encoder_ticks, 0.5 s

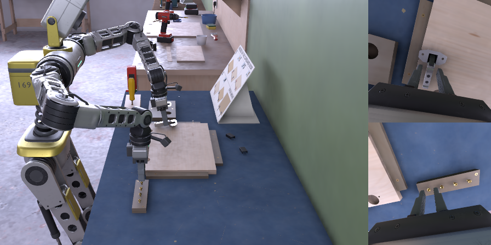R joints 101 74 -121 121 -98 71 -131, 346 -315 905, 0 0 -100, -2 -100 0, 22. L joints 99 41 -121 112 75 -62 78, 429 168 894, 18 1 -98, 3 -100 0, 36. Torso joints 445. Base. Camera 419 -1593 1647, 5 92 -40, 100 -5 1
3199,2888,674,3428,933,2861,561,22,3175,2512,671,3326,2905,1348,2931,36,445,0,0,2048

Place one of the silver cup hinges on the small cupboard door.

3199,2888,674,3428,933,2861,561,22,3174,2512,671,3327,2905,1348,2931,0,445,0,0,2048
